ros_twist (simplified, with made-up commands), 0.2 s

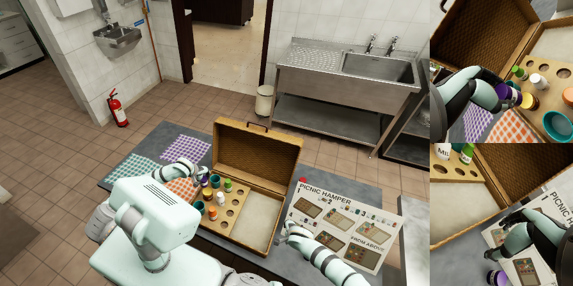R 405 -298 948, 0 0 -100, 96 29 -1, 59, tips 13 3 105, 18 75 106, 3 75 106. L 465 140 1023, 0 1 -100, -96 30 0, 30, tips 13 -17 104, 19 -59 105, 4 -60 105. Base. Camera -102 -247 1944, 63 34 -70, 44 -90 -5

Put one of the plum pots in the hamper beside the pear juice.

right_twist: {linear: {x: 0.013, y: -0.165, z: -0.026}, angular: {x: 0.00, y: 0.00, z: 0.00}}
right_gripper: {position: 0.059}
right_thumb: {thumb_x: 0.000, thumb_y: 0.000, thumb_z: 0.000}
right_index: {index_x: 0.000, index_y: 0.000, index_z: 0.000}
right_middle: {middle_x: 0.000, middle_y: 0.000, middle_z: 0.000}
left_twist: {linear: {x: 0.094, y: -0.112, z: -0.017}, angular: {x: 0.00, y: 0.00, z: 0.00}}
left_gripper: {position: 0.014}
left_thumb: {thumb_x: 0.000, thumb_y: 0.000, thumb_z: 0.000}
left_index: {index_x: 0.000, index_y: 0.000, index_z: 0.000}
left_middle: {middle_x: 0.000, middle_y: 0.000, middle_z: 0.000}
cmd_vel: {linear: {x: 0.000, y: 0.000}, angular: {z: 0.00}}
